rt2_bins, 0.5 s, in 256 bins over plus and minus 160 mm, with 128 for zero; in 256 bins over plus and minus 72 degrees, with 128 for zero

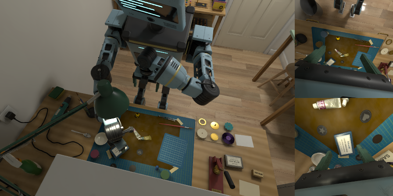R 646 -57 837, -1 -1 -100, 54 84 -2, 78. L 365 18 1053, 0 0 -100, 0 100 0, 110. Base. Camera 901 153 1760, -55 -13 -83, -27 96 3

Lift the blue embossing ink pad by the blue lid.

0 131 129 104 128 128 127 74 128 128 128 128 128 128 0 128 128 128
